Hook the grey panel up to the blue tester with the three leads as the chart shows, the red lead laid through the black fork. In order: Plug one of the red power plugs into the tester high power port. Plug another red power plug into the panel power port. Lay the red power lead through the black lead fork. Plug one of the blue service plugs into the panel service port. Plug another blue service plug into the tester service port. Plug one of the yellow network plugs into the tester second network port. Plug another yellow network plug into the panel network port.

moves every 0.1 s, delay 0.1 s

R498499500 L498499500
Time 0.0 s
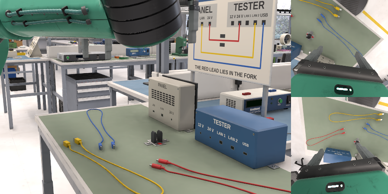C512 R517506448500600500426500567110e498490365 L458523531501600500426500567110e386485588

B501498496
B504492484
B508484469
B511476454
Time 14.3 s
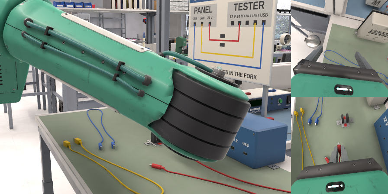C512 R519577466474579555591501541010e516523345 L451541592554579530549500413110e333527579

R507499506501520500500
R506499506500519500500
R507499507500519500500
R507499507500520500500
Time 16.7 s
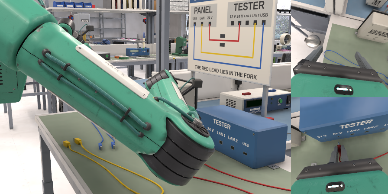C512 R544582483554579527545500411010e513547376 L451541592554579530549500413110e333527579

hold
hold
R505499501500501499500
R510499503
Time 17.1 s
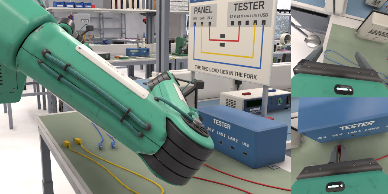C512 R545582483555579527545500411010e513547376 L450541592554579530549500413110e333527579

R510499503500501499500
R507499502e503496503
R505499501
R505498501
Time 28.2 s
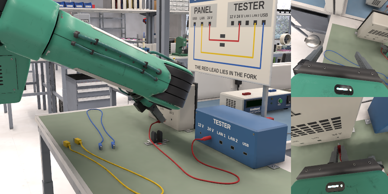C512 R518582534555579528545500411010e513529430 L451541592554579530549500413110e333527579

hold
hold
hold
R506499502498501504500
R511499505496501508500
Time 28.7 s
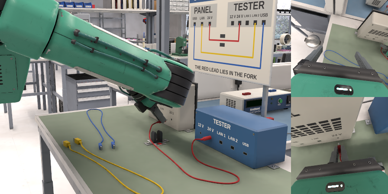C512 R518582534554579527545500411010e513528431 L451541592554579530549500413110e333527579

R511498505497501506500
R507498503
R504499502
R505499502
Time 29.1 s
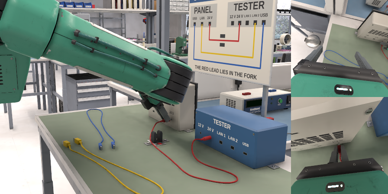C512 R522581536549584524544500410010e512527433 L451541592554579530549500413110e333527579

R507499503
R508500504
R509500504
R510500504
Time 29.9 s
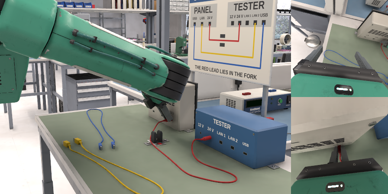C512 R524581537548585523544500410010e512527434 L450541592554579530549500413110e333527579

R498499498
hold
hold
hold
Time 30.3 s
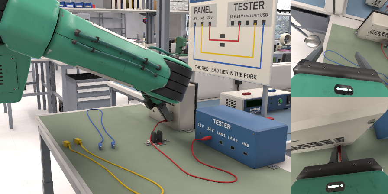C512 R524582537549584524544500410010e512527433 L451541592554579530549500413110e333527579

R498499499500500500518
hold
hold
R500498498
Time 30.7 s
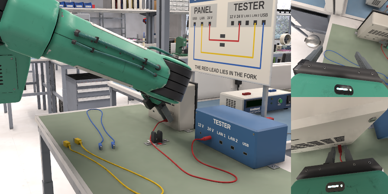C512 R524582537549584524544500410028e512527433 L450541592554579530549500413110e333527579

R499497498
R495489496
R489480492500499501500
R484472486499496502500
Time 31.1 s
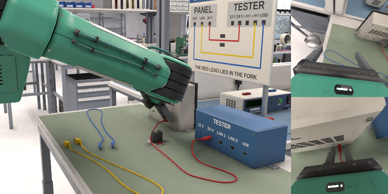C512 R522579537549584524544500410028e513525432 L451541592554579530549500413110e333527579

R482470482499492503500
R487478480498488504500
R493489479496485505500
R496495480495483506500
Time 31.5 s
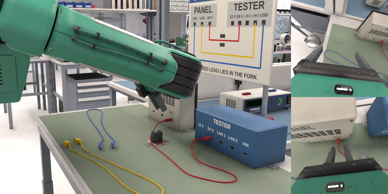C512 R516569530541587528556500417028e519522423 L450541592554579530549500413110e333527579

R497496480495482506500
R497496479495482505500
R496496479495483505500
R496497479494483505500
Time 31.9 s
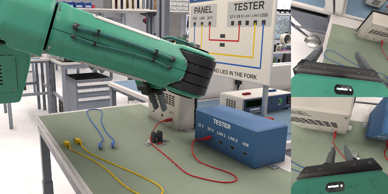C512 R515567521526592530576500435028e523519414 L451541592554579530549500413110e333527579

R496498479494483504500
R496499479494483504500
R496500479494483504500
R497501478493483503500
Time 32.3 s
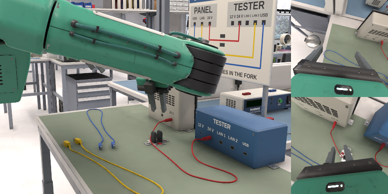C512 R513567513513595527590500456028e526517407 L451541592554579530549500413110e333527579

R496502478493482502500
R496502478493483502500
R496503478493483502500
R496504478493483501500
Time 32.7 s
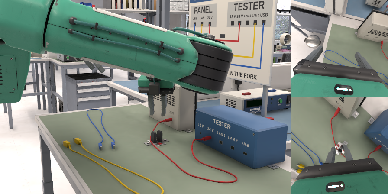C512 R512568504504598519598500480028e528515402 L451541592554579530549500413110e333527579

R496504478493483501500
R496504478493483500500
R497505478493483499500
R497505479493483499500
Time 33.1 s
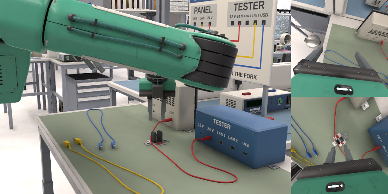C512 R510571494500600508600500509028e529513399 L451541592554579530549500413110e333527579

R497505480493484499500
R497504484494488499500
R498503488496492499500
R499500493498496500500
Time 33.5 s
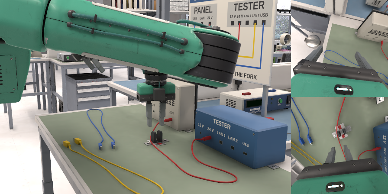C512 R509573488500600500597500526028e529511397 L451541592554579530549500413110e333527579

hold
R500499499500500500500
hold
R500501499500499500487
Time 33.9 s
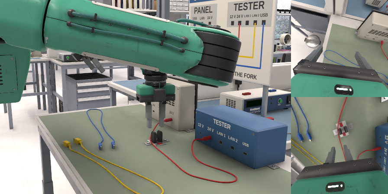C512 R509573487500600499596500529028e529511397 L451541592554579530549500413110e333527579

R500507499501497500500
R501516498501495500500
R501526498500495500500
R501532498500496500500
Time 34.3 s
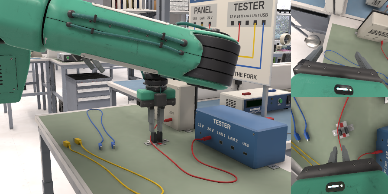C512 R510579487500600499594500534015e528514397 L451541592554579530549500413110e333527579

R500528499
R499520498
R499514499
R499511499
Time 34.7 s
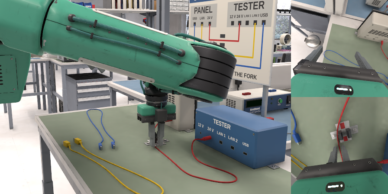C512 R510589487500600499593500536015e527519397 L451541592554579530549500413110e333527579

hold
R500502499
hold
hold
R500502499500499500485
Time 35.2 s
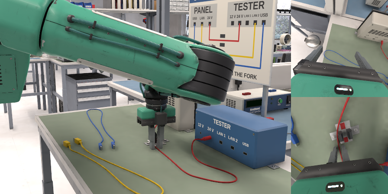C512 R510590487500600500593500536015e527519397 L450541592554579530549500413110e333527579

hold
hold
hold
hold
hold
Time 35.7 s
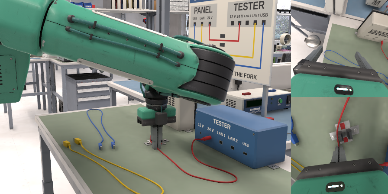C512 R510590487500600500593500536002e527519397 L450541592554579530549500413110e333527579

R499490499
R499476499
R501461503500498500500
R503457508500497500500
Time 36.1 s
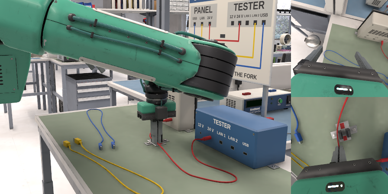C512 R511579488500600500592500538002e528515397 L451541592554579530549500413110e333527579

R506471515500496500500
R508490518500496500500
R505500511
R502500503
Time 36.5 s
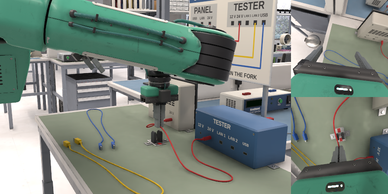C512 R513575494500600499591500542002e528511403 L451541592554579530549500413110e333527579

hold
hold
hold
hold
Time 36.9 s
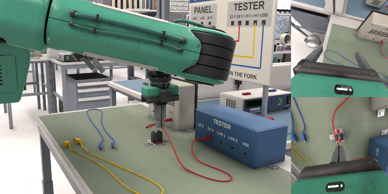C512 R513575494500600500591500542002e528511403 L451541592554579530549500413110e333527579

R501507500500502500500
R503514500500504500500
R502518500
R501518499
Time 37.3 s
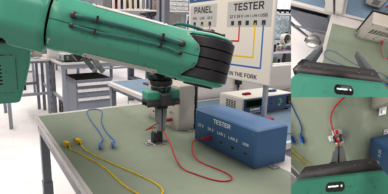C512 R514580494500600499592500538002e527514403 L451541592554579530549500413110e333527579

R499519499
R499518499500499500500
R499516499
R499513499500499500500
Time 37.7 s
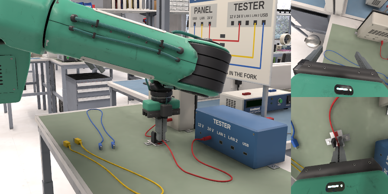C512 R514588494500600499592501539002e526518404 L451541592554579530549500413110e333527579

R499507499
hold
hold
R500500499500500500526 L502502492500504500460
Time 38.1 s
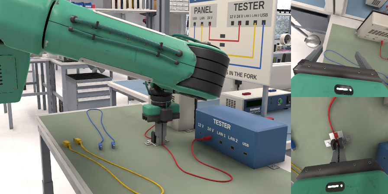C512 R514589494500600499592500540002e526519404 L451541592554579530549500413110e333527579

R500498499 L504504483500508500460
R500489499 L506508474500513500460
R501476497 L508510468500517500460
R503464490502504500500 L509511465500519500473
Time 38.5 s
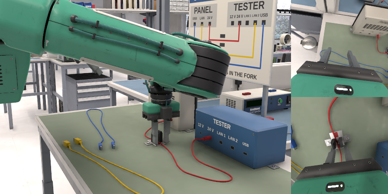C512 R514585494500600499592500540028e527516404 L453545583558579520533500406034e332527578

R505460481503508501500 L508511464500520500500
R509470470504513502500 L508511464499520500500e502490506
R511482463505516502500 L508511464499519500500e505487509
R512488460506518502500e502495449 L509511465500519500500e508486512
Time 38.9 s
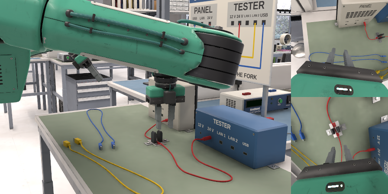C512 R518572483499600506597500523028e530511388 L457550568561579503505500400028e333524581

R513488461506518501500 L508511465500519500500e511486513
R514487461507518501500 L508512465500519500500e514481516
R513488461507518501500 L507511465499519500500e518476519
R512489461506518500500 L507511466499519500500e522471521
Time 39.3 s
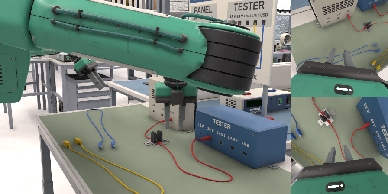C512 R523567467500599516600500496028e528509365 L461555553560579486477500403028e339516587

R513488462506517499500 L507511467500518500500e525475520
R513488462506517499500 L506511468500518500500e524500511
R513489463505517499500 L506511468500518500500
R513489462505517499500 L506511466499519500500
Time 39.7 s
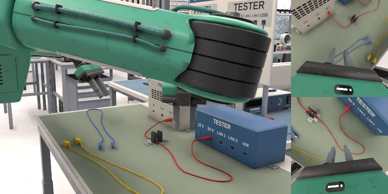C512 R529563451507597523596500471028e521507345 L464560539554579471452500412028e349516592

R513488462506518498500 L507511466499519500500
R514488461506518497500 L507511465499519500500
R513488461505518497500 L507511465500519500500
R513488461505518497500 L507512466500519500500
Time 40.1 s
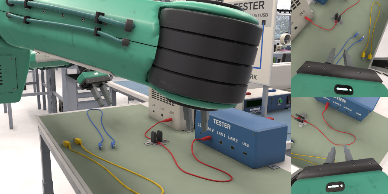C512 R535558434518594528585500447028e511504327 L467565525543579457429500429028e360534588

R513488461505518496500 L507512466500519500500
R514487461505518496500 L507511466500519500500
R513487461505518496500 L506511467500519500500
R513488460504518495500 L506512468499519500500
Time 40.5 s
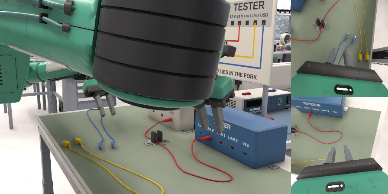C512 R541552417531591529567501426028e498499312 L471571510529579446412500452028e374547583

R512488460503517495500 L506511469499518500500
R513487461503518494500 L505509475500515500500
R513488461503518494500 L503506483500510500500
R512488460503518494500 L500503491500505500500
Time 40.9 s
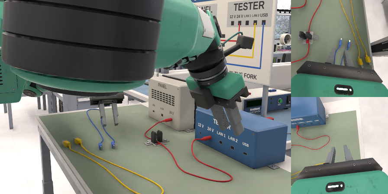C512 R547547398547586522543500410028e486494302 L473575499516579441404500473028e386554578

R512487460503518494500 L499500497500502500500
R511487460502518494500
R511488461501517494500
R509490469501514495500
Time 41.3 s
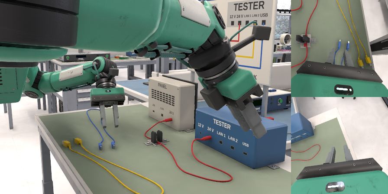C512 R552543383557581513521500402028e474489296 L473575498515579441403500474028e387554578

R506492479500510496500
R503495488500506498500
hold
hold
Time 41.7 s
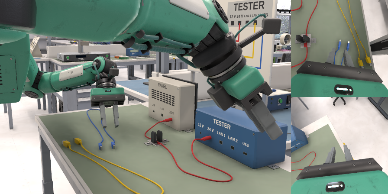C512 R554541377561579507512501401028e471487295 L473575498515579441403500474028e387554578

hold
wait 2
R498499502
hold
hold
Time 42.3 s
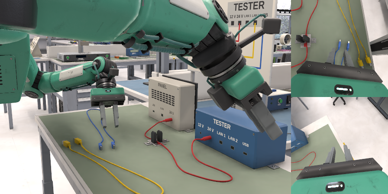C512 R553541377561579507512500401028e472487295 L473575498515579441403500474028e387554578

hold
L500502498499500502490
L502504495498500506500
L504506492497500510500
L506508490497500513500
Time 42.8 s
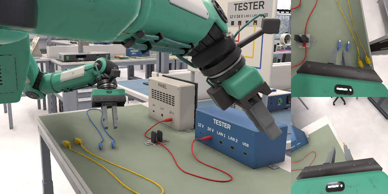C512 R553541377561579507512500401028e472487295 L474577497511579439404493475018e391556576

L507509489496500515500
L506509488496500515500
L506509489496500514500
L505508490497500513500
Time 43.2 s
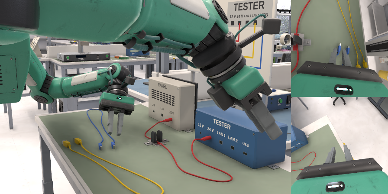C512 R553541377561579507512500401028e472487295 L477581492494576435407471476018e401560570

L504506493498500511500
L502504495498500507500
L500507498
L498509500
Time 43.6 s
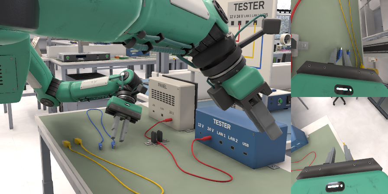C512 R554541377561579507512500401028e472487295 L479583489483572432412458477018e406561567

L495506500500500500500
L492502499
L490503498
L490504498501500498500
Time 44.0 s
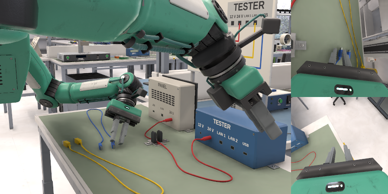C512 R553541377561579507512500401028e472487295 L477585488483571432412457477018e404562567

L491504499503500492500
L494504500504500485500
L496503501505500481500
L496502502505500480500
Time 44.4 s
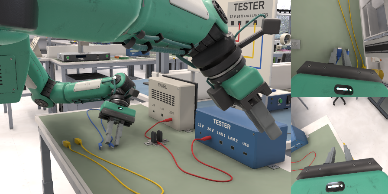C512 R553541377561579507512500401028e472487295 L475587488493576435407471476018e397561570

L496502502505500480500e476500504
L497501502505500482500e478501502
L498500501503500489500
hold
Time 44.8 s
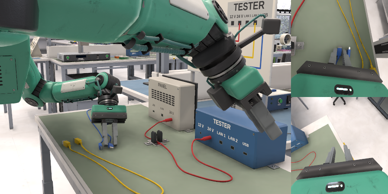C512 R553541377561579507512500401028e472488295 L474587488515579440403499475018e388561571

hold
L499499501
hold
hold
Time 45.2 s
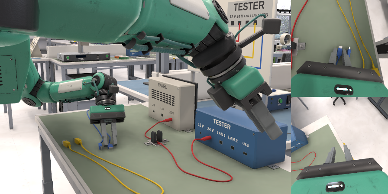C512 R554541377561579507512500401028e472488295 L474587488515579440403499475018e388561571

hold
L498500501
hold
hold
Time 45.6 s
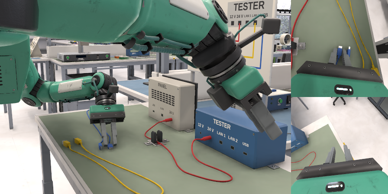C512 R553541377561579507512500401028e472488295 L474587489515579440403499475018e388561571

L499499501
hold
L499499501500500499482
hold
L499500500
hold
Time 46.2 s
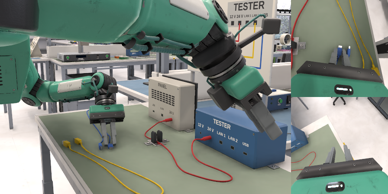C512 R553541377561579507512500401028e472488295 L474587489516579440403500475015e387561571

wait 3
L504489501500497500500
L509478503500493500500
L514469509501488500500
L516468514500484500500
